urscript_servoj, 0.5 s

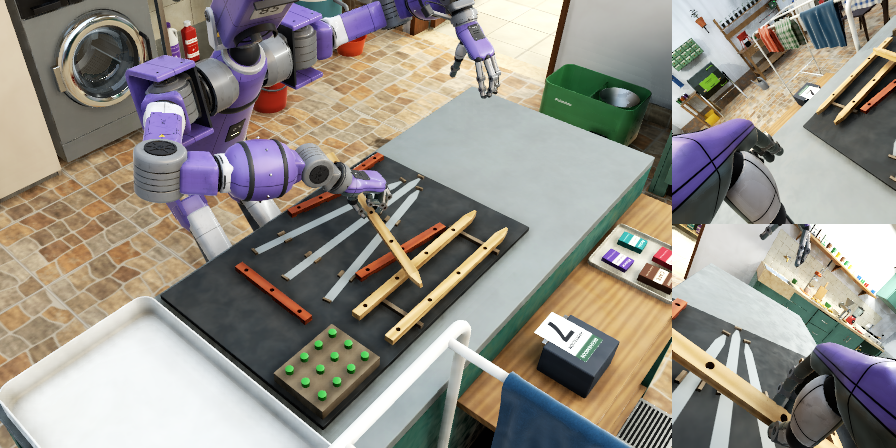R joints 134 44 -107 113 93 -30 2, 500 -2 84, 8 18 -98, 39 90 20, 15, tips 15 30 124, 23 60 125, 6 59 125, -10 42 56. L joints 122 85 -60 106 94 -82 8, 472 388 229, 0 0 -100, -97 25 0, 96, tips 15 12 123, 21 -106 124, 4 -106 125, -13 -107 122. Torso joints 342. Base. Camera 1208 -872 1007, -52 55 -65, 73 68 0
servoj([2.3470, 0.7608, -1.8696, 1.9694, 1.6289, -0.5275, 0.0273]) # right
rq_move(216) # right
set_thumb([0.015, 0.030, 0.124]) # right
set_index([0.023, 0.060, 0.125]) # right
set_middle([0.006, 0.059, 0.125]) # right
set_ring([-0.010, 0.042, 0.056]) # right
servoj([2.1366, 1.4807, -1.0425, 1.8498, 1.6338, -1.4395, 0.1419]) # left
rq_move(0) # left
set_thumb([0.015, 0.012, 0.123]) # left
set_index([0.021, -0.106, 0.124]) # left
set_middle([0.004, -0.106, 0.125]) # left
set_ring([-0.013, -0.107, 0.122]) # left
set_torso([0.342])
set_base([0.000, 0.000, 0.0000])

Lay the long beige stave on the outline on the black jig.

servoj([2.1837, 0.7021, -1.6519, 1.7646, 2.0821, -0.8289, -0.7028]) # right
rq_move(254) # right
set_thumb([0.017, 0.049, 0.118]) # right
set_index([0.022, 0.049, 0.122]) # right
set_middle([0.006, 0.051, 0.121]) # right
set_ring([-0.010, 0.042, 0.057]) # right
